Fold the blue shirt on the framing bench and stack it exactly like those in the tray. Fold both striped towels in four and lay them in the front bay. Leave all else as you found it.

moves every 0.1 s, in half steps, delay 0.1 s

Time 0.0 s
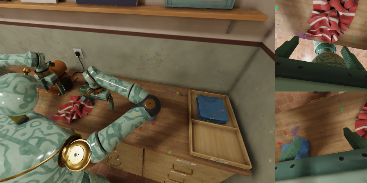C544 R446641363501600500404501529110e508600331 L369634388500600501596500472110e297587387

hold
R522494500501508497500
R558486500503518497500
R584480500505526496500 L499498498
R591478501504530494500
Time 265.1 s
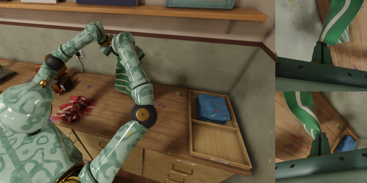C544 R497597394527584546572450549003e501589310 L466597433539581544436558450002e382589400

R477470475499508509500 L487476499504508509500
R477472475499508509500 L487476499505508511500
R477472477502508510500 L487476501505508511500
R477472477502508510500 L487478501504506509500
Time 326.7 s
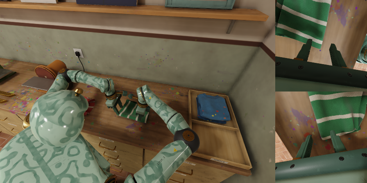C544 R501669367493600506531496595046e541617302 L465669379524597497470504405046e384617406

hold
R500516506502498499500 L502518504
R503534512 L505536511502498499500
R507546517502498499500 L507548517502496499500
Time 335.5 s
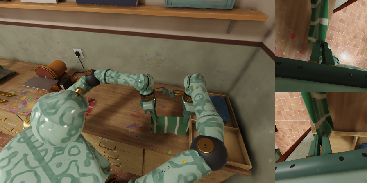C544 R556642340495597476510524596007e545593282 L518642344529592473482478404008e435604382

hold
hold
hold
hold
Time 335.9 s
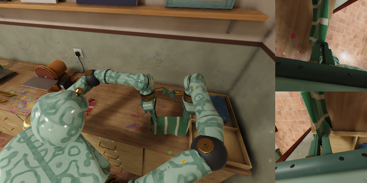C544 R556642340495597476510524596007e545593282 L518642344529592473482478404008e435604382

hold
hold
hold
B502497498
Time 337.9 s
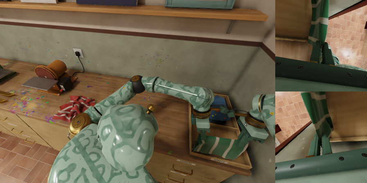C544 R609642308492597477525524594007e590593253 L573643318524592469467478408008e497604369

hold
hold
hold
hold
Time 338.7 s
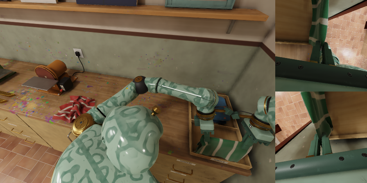C544 R611642306492597477526524594007e592593251 L575643316524592469467478408008e499604368

hold
hold
hold
hold
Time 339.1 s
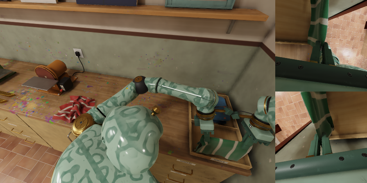C544 R611642306492597477526524594007e592593251 L575642316524592469467478408008e499604368

hold
hold
hold
hold
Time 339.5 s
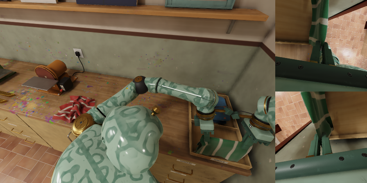C544 R611642306492597477526524594007e592593251 L575642316524592469467478408008e499604368

hold
R504512494 L504512494
R511526489498500501500 L511526489498500501500
R516536487496500502500 L514534488496502502500
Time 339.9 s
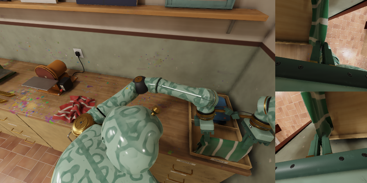C544 R611642306492597477526524594007e592594251 L575643316525592469466478408008e500604367

R514536488496500502500 L515534489
R513534488496500500500 L513534488497502499500
R513532490 L511532491497500499500
R514526507500500500500 L512524508
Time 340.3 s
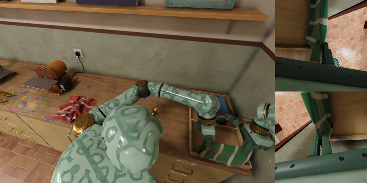C544 R614650304491596474525527593007e594598250 L579651314524591466465475409008e503609366

R513518525502500499500 L513516525
R510512535504500498500 L511512537502500499500
R509510537 L510512539504498500500
R511512537504500498500 L509512537504498500500
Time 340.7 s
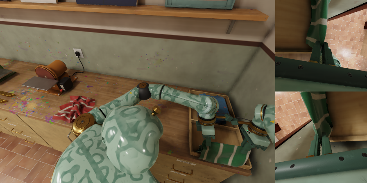C544 R617655308491596475526526593007e594601255 L581655318524591466466475409008e503613366

R511514537504500498500 L511514537504498498500
R511522537506500498500 L512522539506498498500
R510528541509500496500 L510528541507498497500
R510532541509500496500 L510532541510496498500
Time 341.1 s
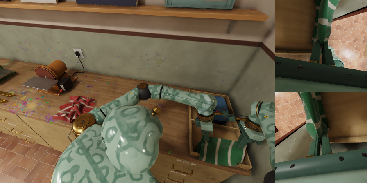C544 R620658315492597478526524594007e592604263 L584658325525592469467478408008e503615367

R512534540510500498500 L513532542510496498500
R513534542510500498500 L513532542509496496500
R512532540509500496500 L512532540509496496500
R509526537509500496500 L511528537509496496500
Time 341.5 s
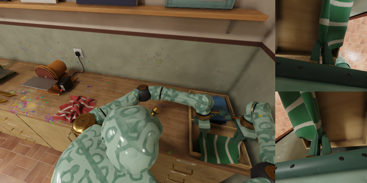C544 R622665324493598484526517595007e591610270 L586665334527593476468485406008e502619368

R509522533509500496500 L508522531507498497500
R510520530509500496500 L508520529507498497500
R508520529509500496500 L508520531508496499500
R508520529509500496500 L508520531508496499500
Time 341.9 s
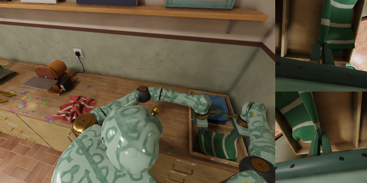C544 R625671331495599490527511596007e588615276 L588671341529594481470491405007e502622369

R510520529507500497500 L510518529507498497500
R507516521506500498500 L507516521506498498500
R502512514504500498500 L503512514
R502510510504500498500 L501510508
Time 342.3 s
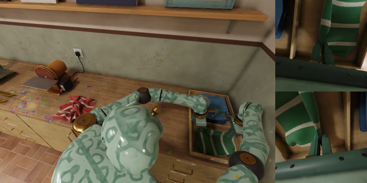C544 R626675337497600495527506596007e585620281 L590675347530594487472496404007e503624369

R501510508 L500510506504500498500
R502506506502500499500
hold
R499498498 L500498500
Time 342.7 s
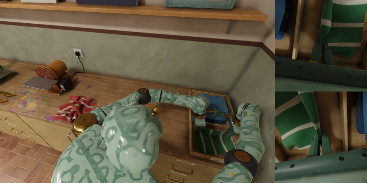C544 R627677339497600497527504596007e583622284 L591677349531594488472497404007e503625369

hold
hold
R501500502500500500505 L500500500500500500505
R502500504502500499509 L501500502500498500508
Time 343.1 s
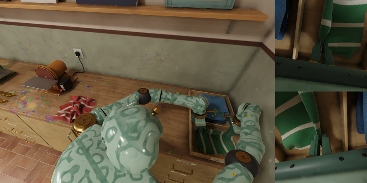C544 R627677339497600497527504596007e584621283 L591677349531594488472498404007e503625369

R500502504 L499502503e500494500
R499502503502500499508 L499502503502500499508
R499502503 L500500504
R500502504502500499500 L500500506502500499500
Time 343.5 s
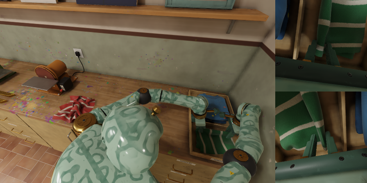C544 R627678340498600498527503596024e583622284 L591678350531594489472498404024e503624369

R503500512504500498500 L502500510504498498500
R504498516508500499500 L503500514508496499500
R503498518510500498500 L505498517510496498500
R505496517509502496500 L506496519509496496500
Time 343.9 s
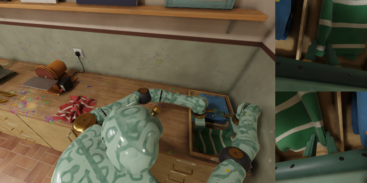C544 R627678342498600501527500596024e581623287 L591678352532594492474501404024e503624368

R506498519509502496500 L506496519509498496500
R506494519509500496500 L503494518509498496500
R503480514510500498500 L503480512508496499500
R501462508508500499503 L503464507508496499503
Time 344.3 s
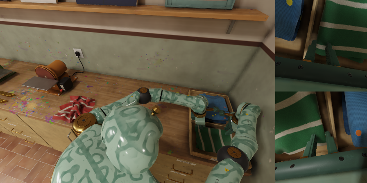C544 R629678346500600507527493596024e580624288 L593678356534594499475508403024e503623368

R502452504507500497500 L502454504507498497500
R500452504506500498510 L496454502506498498507
R494456492502500499500 L482458494501500502500
R485462480494500502508 L467460483496502506509
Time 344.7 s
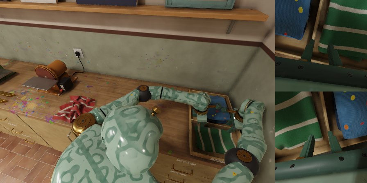C544 R629669347502599513527487595035e583619284 L593670357535593504478513403034e503618368

R483462470491500504500 L459462478492502508500
R482462471491500504509 L458462476492504508508
R482462471490500502500 L459464478492504508500
R483462468490500502508 L458464476492504508509
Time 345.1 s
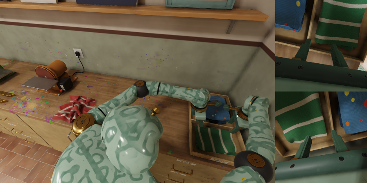C544 R626662342500600508527492596052e586612278 L586662354532595500476508403051e499613372

R481462469491500504500 L458464476490502508500e481470512
R482466473491500504500 L460464477492502508500
R488478481 L475476487496502506500
L489492494
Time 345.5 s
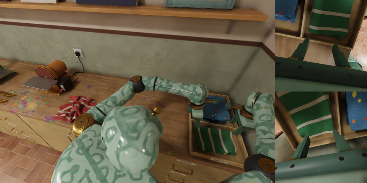C544 R623655337499600502527498596060e588607274 L579655349527596495474502403060e495607374

R499498498
hold
hold
B502497502
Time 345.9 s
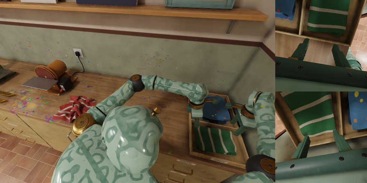C544 R623653336498600500527500596060e588606273 L577654348525596494473501404060e494606375

B506493506
B508490508
B507491507
hold
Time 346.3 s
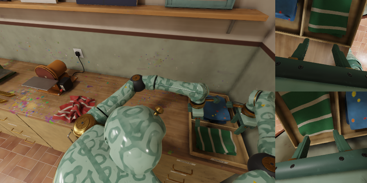C544 R624653337498600500526500596060e591606274 L578653349526596494474501403060e496606375

hold
L496496500
hold
hold
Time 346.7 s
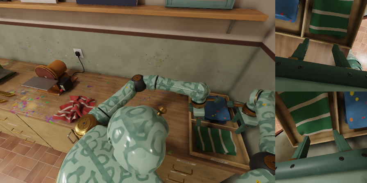C544 R625653338498600500525500597060e592606275 L579653350526596494475501403060e497606374

hold
hold
R501528508498502501491 L521526504497502499491
R507558517496502502482 L544556512495504498482
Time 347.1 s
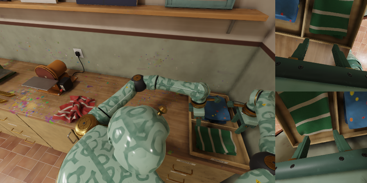C544 R625653338498600500525500597060e592606275 L579653350526596494475501403060e496606375

R509576522496502502500 L556574516494504496500
R508566520496502500500 L552568515496504495500
R503538512 L531540507
R500512504 L512514502499500498500
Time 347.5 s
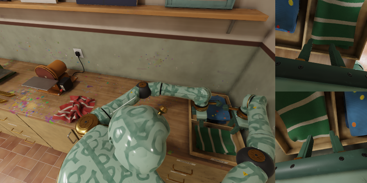C544 R627665341497600498527503596042e588615283 L588665353527596490473498404042e503617370

hold
hold
hold
hold
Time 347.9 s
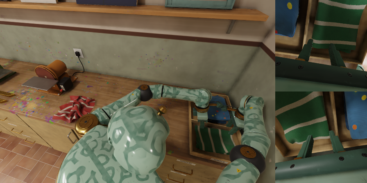C544 R627668343497600497527504596042e587616285 L591668353527596489472497404042e504619369

hold
L499496498
hold
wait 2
R499522503 L499522507
